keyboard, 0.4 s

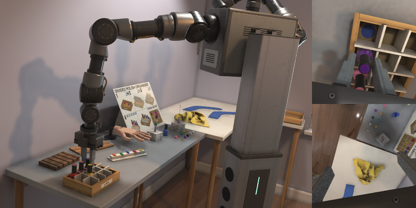R 319 121 1942, 0 100 0, -99 0 -10, 110. L -219 556 1242, 2 100 2, 87 0 -49, 29. Base. Camera 628, 2 23 97, 99 -10 0

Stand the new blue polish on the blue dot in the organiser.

L> a1 r28 w5
